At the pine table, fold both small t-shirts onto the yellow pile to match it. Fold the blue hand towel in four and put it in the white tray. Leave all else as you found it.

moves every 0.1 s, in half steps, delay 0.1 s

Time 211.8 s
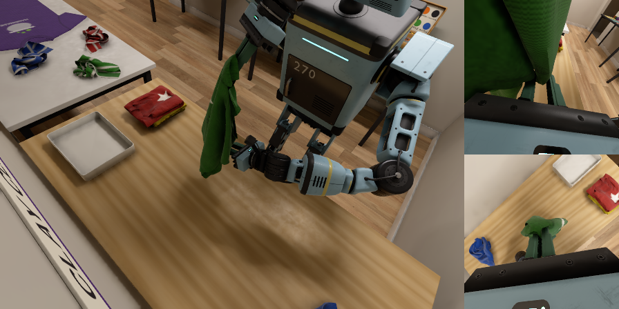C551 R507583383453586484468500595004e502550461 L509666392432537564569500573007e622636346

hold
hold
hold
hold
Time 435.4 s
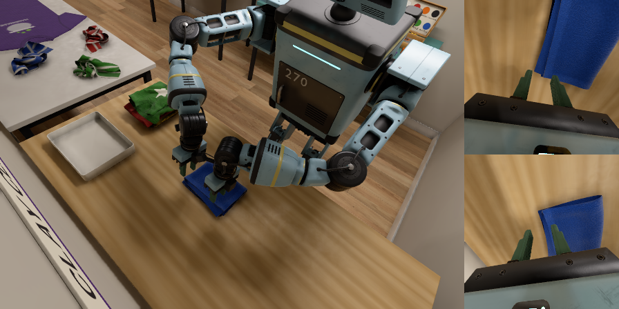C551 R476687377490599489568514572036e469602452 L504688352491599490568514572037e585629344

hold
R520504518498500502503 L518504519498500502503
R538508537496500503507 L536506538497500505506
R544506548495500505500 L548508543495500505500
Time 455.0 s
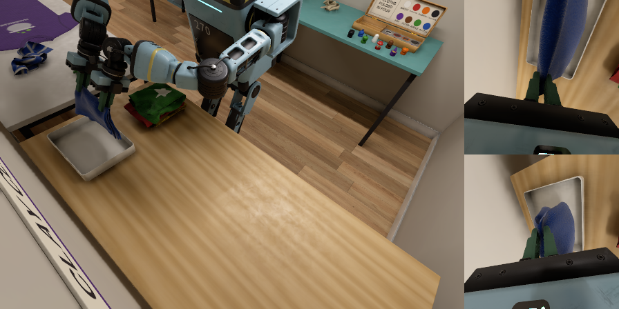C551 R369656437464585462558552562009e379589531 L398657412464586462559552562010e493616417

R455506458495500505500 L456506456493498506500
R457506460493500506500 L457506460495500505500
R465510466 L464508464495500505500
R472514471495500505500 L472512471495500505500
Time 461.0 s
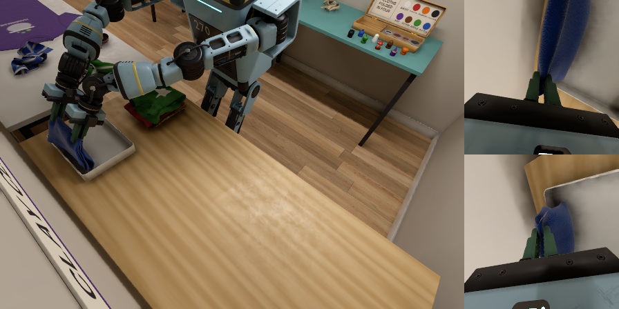C551 R350675418458579455554562558009e389608514 L379676393458579455554561557010e475619440

R513514514 L513514514
R513512514 L515514513
R513514516e492492510 L515514515
R513514514 L513514514
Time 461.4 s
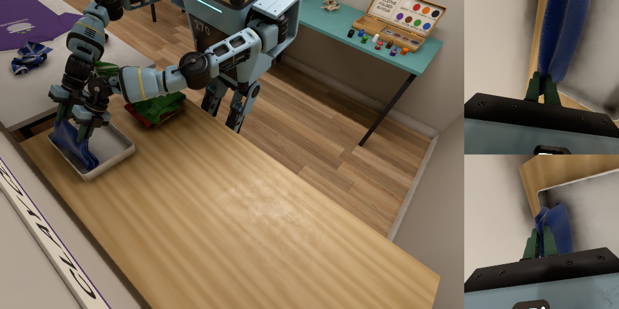C551 R354679421458579455553562558009e387608517 L382679396458579455554562557010e480623434

R513516514 L513516514e515506483
R513520516502500498500 L515522515502498498500e513508485
R513520516 L515520515e512510487
R513520516 L513522516502500500500
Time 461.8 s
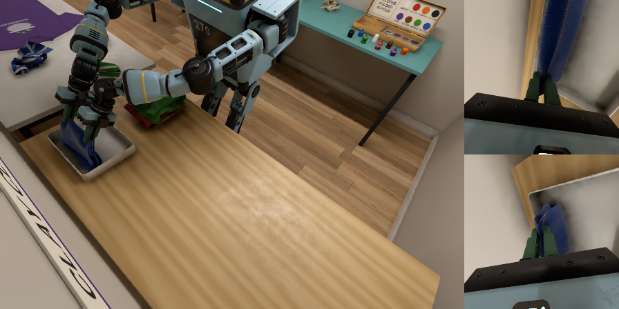C551 R356682424459580456554561558009e386608518 L385683399459579455554561558010e483625431

R513520514502500500500 L513518514502502500500
R513522516 L515520513502500498500
R513522516502500498500 L513522514502500498500
R511520516 L513522516
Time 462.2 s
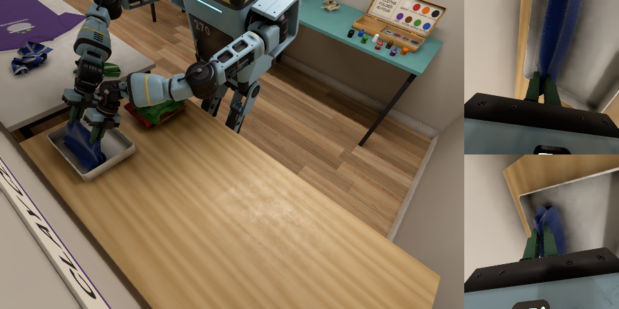C551 R359687427459581457555559559009e385609520 L388687402459580457555559559010e486628429

R513520514502500498500 L513520514502500498500
R513520512504500497500 L512520510504500497500
R510520510504500497500 L510522510504500497500
R510522510504500497500 L511522512504500497500
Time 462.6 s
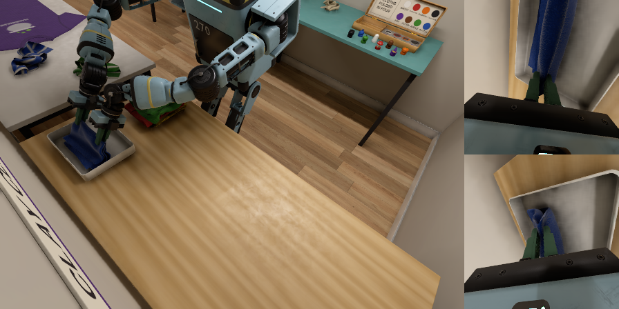C551 R362691430461582458556557560009e385611521 L391692405461582458556557560010e488630429

R511522512504500497500 L511520512503500495500
R511520512504500497500 L510520510
R511520512504500497500 L511520512504500497500
R508520511504500497500 L510520510504500497500
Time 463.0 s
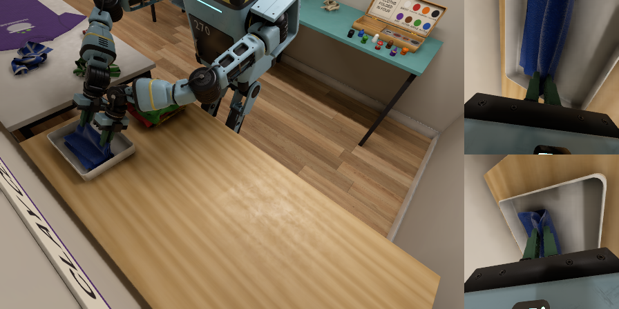C551 R364696432463584460557554561009e385613522 L393696407463584460557554561010e488633429

R506512507 L507512507
hold
hold
hold
R505506505 L505506505
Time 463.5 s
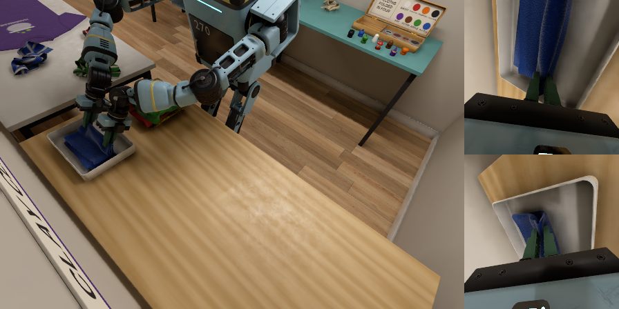C551 R365697433463585461558553562009e385613522 L394698408463584461558554562010e489633429

R510512510 L510512510
R513516516 L513514514
R511514514 L513514512
R511514512 L511514512502500498500
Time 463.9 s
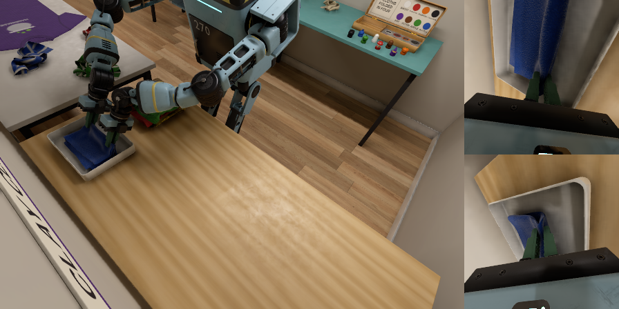C551 R367699435463585461558553562009e384615523 L396700411463584461558554561010e491635428

R510514510 L510514510
R508514509 L508514509
R508514509 L507514507
L505508505
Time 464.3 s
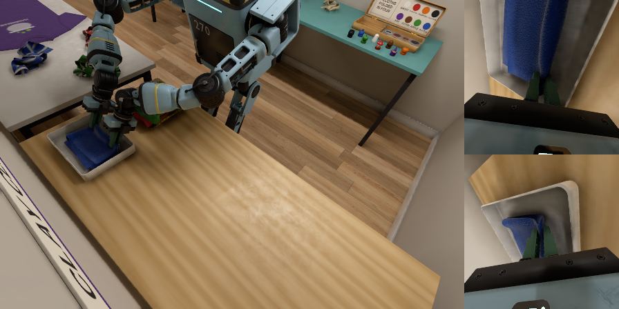C551 R369703437463585461558553562009e384616524 L398703413464585461558553562010e492637428

hold
hold
hold
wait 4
R498500498500500500510 L500500498500500500508
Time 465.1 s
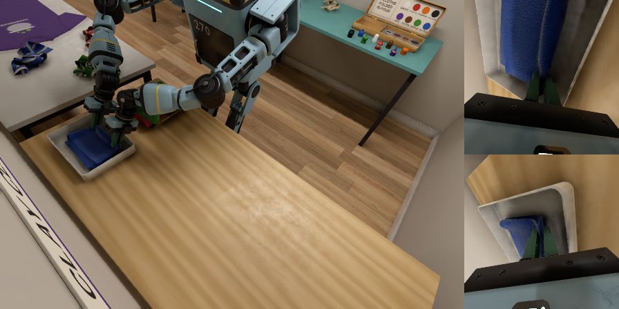C551 R369703438463585461558553562009e384616524 L398704413464585461558553562010e492637428

R498498498500500500509 L497498496500500500510
R498498498 L497498496500500500506
R497498496500500498508 L497498496500500500507
R497498496 L497498496
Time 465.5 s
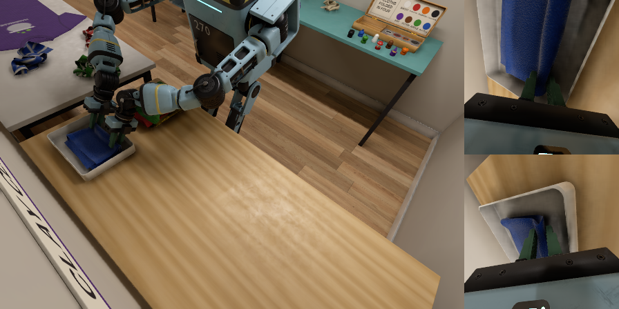C551 R369703438463585461558553562019e384616524 L398704412464585461558553562018e492637428

R500496498 L496496499
R502492500 L500492502
R503488504 L505488505
R506486507 L505486505
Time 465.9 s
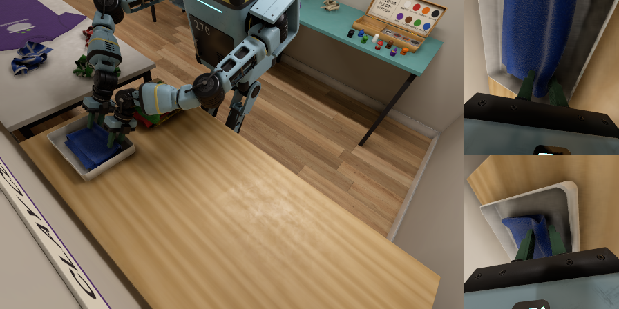C551 R369702437464585461558553562027e383615525 L398702412464585461558553562027e492637428

R506486507 L505486505
R505488505 L506488507
R505488505 L506488507
R508486509e495482503 L507484507
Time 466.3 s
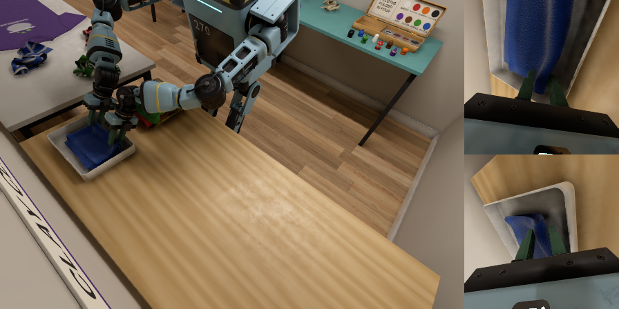C551 R370698439464585461558553562027e382613526 L399699414464585461558553562027e494636426

R508482511e495480505 L510482508
R510480510e493484507 L510482510
R510482510 L509482513
R510484510 L510482510
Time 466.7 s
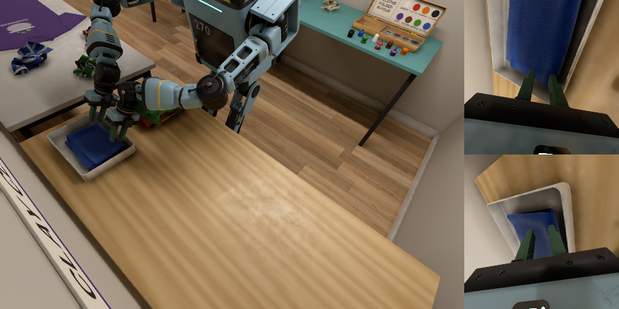C551 R372695441464585461558553562027e381610528 L401696416464585461558553562027e495635424

R508478509500500500507 L510478508500500500508
R508472509504500499500 L510474508502500498500
R508466509505500497511 L506468509504500497507e500480488
R506462507505500495500 L506462507505500497500
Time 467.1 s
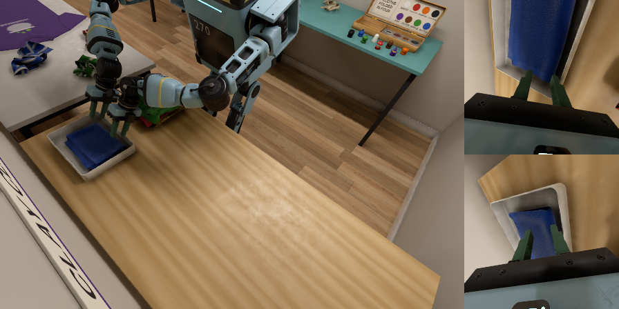C551 R374690443464585462558552563041e379605530 L403690418465585462558552562041e497632421

R506464507505500495508 L507462507505500495508
R506462507505500497500 L507462507505500495500
R508458509505500495520 L506458507505500495520
R502444510505500495500 L509446504505500495500
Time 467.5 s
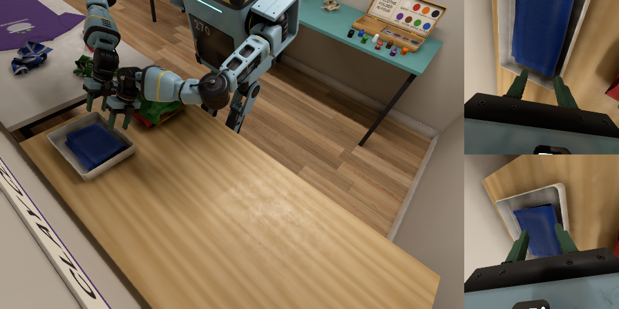C551 R375682444467588465560548564058e378600532 L404682419467588465560548564057e497628419

R498432513505500495525 L511430502505500495526
R497424513507500494500 L512422500507500493500
R497424513509500492525e497452517 L512424500507500493526
R495422513507500493500 L512424498507500493500
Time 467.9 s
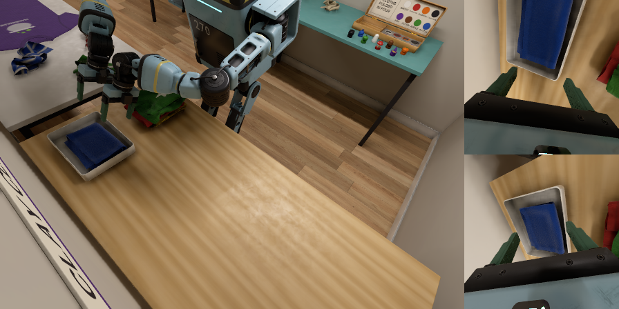C551 R375667447471591469562542566097e377591536 L406667420471591469562542566097e496621416

R495428513507500494500 L512428498507500494500
R498456509 L506454501
L502484502502500498500
hold
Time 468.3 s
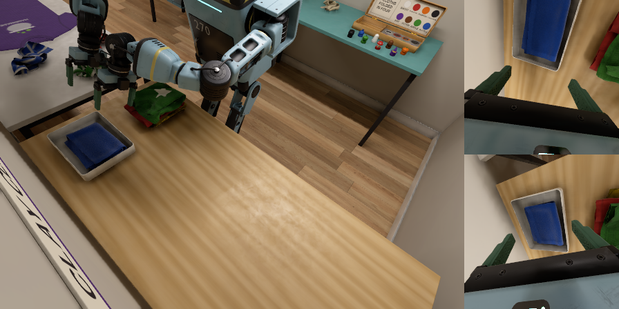C551 R375655449474593472563538568110e376586538 L408655420474593472563538568110e496616415

L498500498
hold
hold
R515490523503500495500 L527492513504500497500e516494487
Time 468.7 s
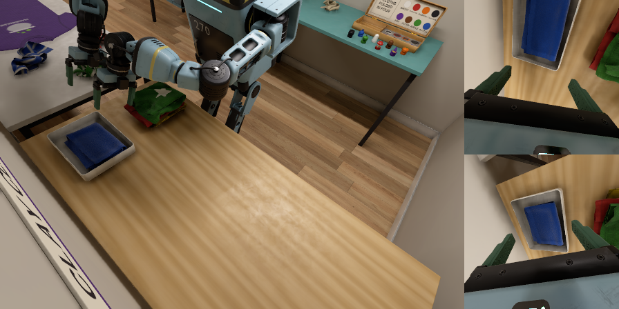C551 R374655449474593473563538568110e376586538 L408655420475593473563537568110e496616415

R532482547509500492500 L555482528507500493500
R538474558511500492500 L566474535509500492500
R540478557511502492500 L564476536511500492500
R538478556508502490500 L564478534510500490500
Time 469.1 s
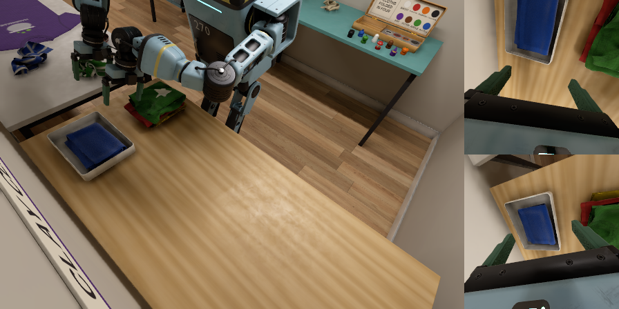C551 R381651459479595478565531570110e375582545 L419651425478595477565531569110e502615410

R538480556510500490500e497480533 L564478534510500490500e527482480
R538478556510500490500e498478531 L564478534510500490500e530462476
R538476556511500492500 L566476534510500490500e532454475
R538478556511500492500 L566478534510500490500e531458480
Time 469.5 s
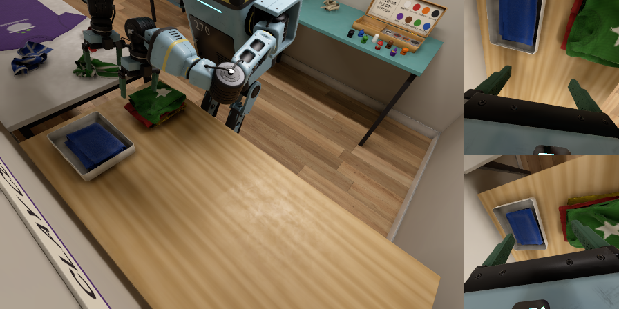C551 R389646471485598484567521571110e374578552 L432647432485598484567522571110e508609406

R538478556511500492500 L564476534510500490500e531458481
R538478556510500490500 L564476536510500490500e529460484
R538476556510500490500 L566476535510500490500e530458486
R538476556511500492500 L566478534510500490500e530468488
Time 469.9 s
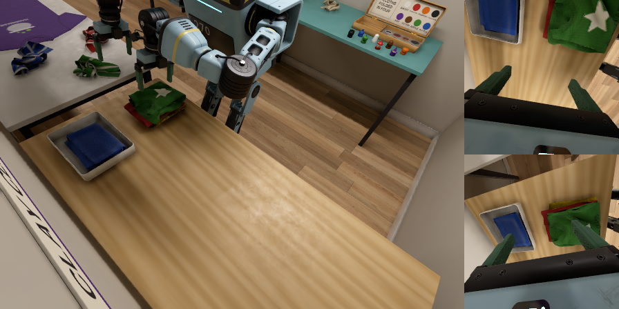C551 R397641483492599491568512572110e374576559 L446642440491599491568513572110e515600402

R538476556511500492500 L564476534510500490500e527482490
R538478556510500490500 L564476534510500490500e525482493
R535478552508500490500 L559478531510500490500e527466492
R523486532505500495500 L537486521e519470494
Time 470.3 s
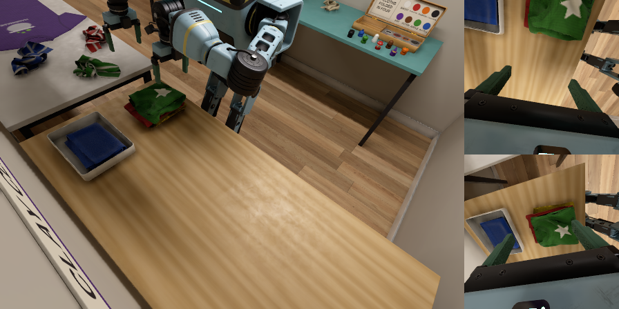C551 R406636495498600498568502573110e374574566 L460636447498600498568503573110e521595400

L514496507
hold
hold
L500500500
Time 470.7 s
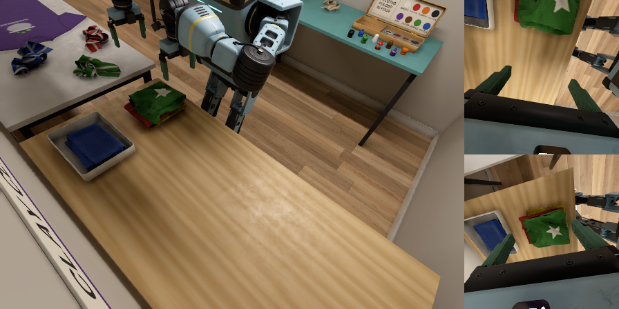C551 R407635497500600500568500573110e374574566 L463635449500600500568500573110e522593400

hold
hold
hold
hold
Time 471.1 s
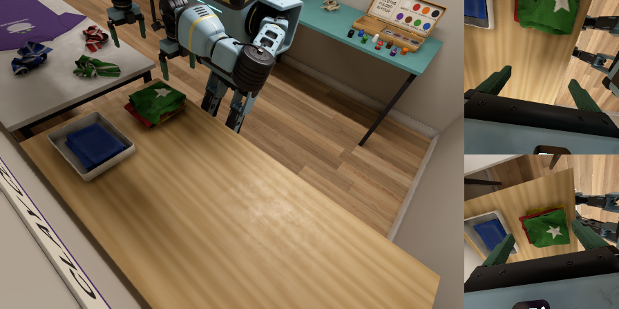C551 R408635497500600500568500573110e374574566 L463635449500600500568500573110e522593400

hold
hold
hold
hold
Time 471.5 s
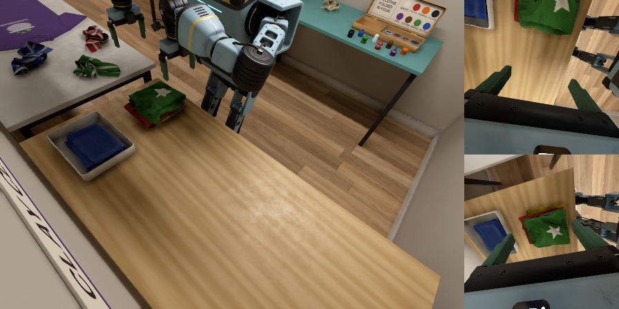C551 R407635497500600500568500573110e374574566 L463635449500600500568500573110e522593400

hold
hold
hold
hold
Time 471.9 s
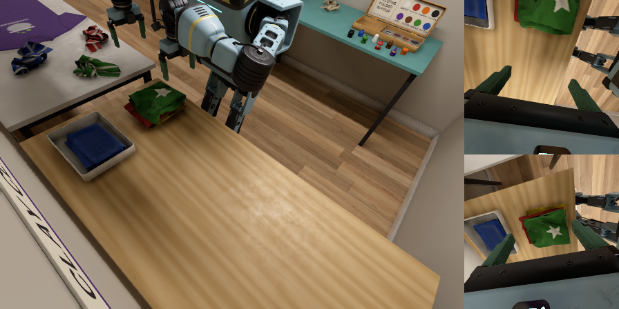C551 R407635497500600500568500573110e374574566 L463635449500600500568500573110e522593400

done
